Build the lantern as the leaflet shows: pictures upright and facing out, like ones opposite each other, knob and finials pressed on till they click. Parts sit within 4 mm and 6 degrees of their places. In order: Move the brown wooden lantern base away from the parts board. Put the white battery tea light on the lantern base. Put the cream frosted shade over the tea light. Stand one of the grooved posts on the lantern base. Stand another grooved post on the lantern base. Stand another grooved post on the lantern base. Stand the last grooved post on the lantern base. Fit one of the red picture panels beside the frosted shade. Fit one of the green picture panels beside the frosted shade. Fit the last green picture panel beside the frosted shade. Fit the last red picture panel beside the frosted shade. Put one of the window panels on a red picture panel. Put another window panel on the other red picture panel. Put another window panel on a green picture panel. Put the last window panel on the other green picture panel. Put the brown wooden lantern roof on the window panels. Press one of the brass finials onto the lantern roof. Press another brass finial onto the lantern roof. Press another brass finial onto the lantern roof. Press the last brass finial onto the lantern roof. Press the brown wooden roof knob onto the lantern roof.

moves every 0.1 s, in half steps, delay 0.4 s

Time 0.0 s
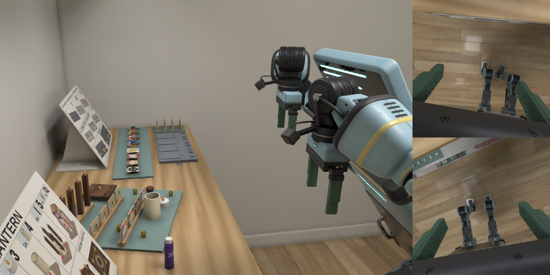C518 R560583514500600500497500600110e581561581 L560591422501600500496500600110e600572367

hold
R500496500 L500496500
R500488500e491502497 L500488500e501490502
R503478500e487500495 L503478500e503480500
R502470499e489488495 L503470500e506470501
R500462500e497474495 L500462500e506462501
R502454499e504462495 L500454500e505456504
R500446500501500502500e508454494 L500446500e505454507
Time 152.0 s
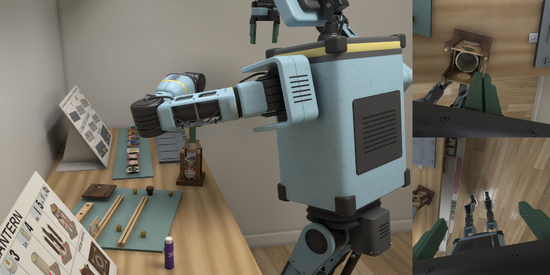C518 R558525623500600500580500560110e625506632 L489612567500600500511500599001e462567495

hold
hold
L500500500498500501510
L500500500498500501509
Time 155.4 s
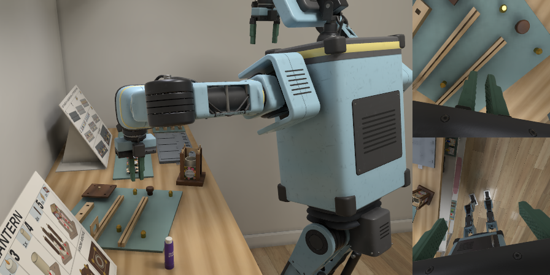C518 R558525623500600500580500560110e625506632 L448619496500600500593500537014e484541430

L450518415501532502500e512504486
L452520421500528503500
L466524441498520501500
L479524466500512500500
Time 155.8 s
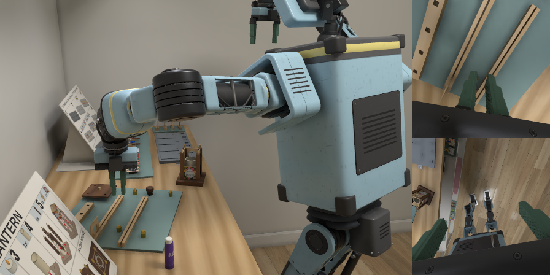C518 R558525623500600500580500560110e625506632 L439621481500600500599500514014e487538428

L490516485
hold
L500500500498500501500
hold
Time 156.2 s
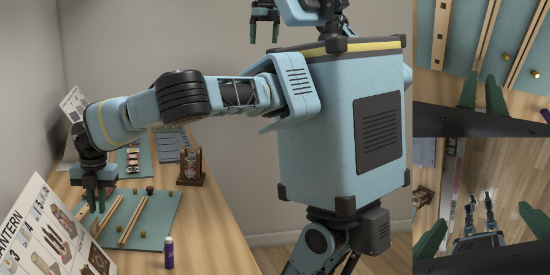C518 R557525623500600500580500560110e625506632 L429626464500600500600500493014e489539426

hold
L500506500
L498514501
L498520501
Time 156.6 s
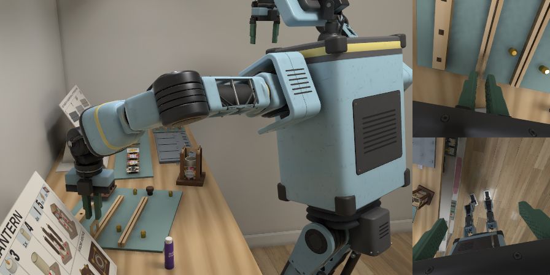C518 R558525623500600500580500560110e625506632 L428628462500600500600500491014e488539427

L500522500
L500516500
L500510500
hold
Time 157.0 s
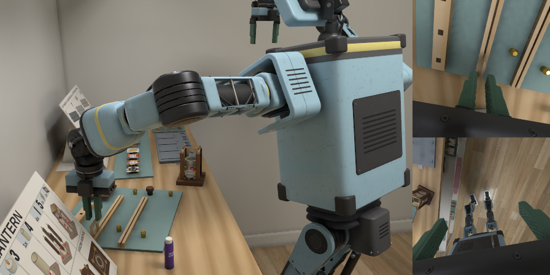C518 R558525623500600500580500560110e625506632 L428629462500600500600500491014e488540427

hold
L501500502500500500486
hold
L500500500
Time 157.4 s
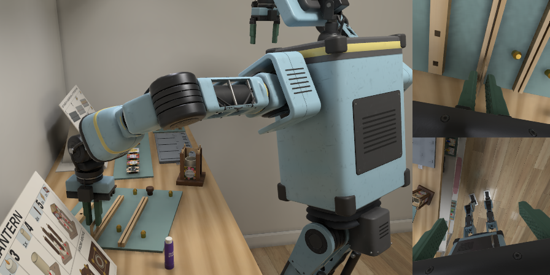C518 R557525623500600500580500560110e625506632 L428633462500600500600500491014e486541428

hold
hold
hold
L500486500
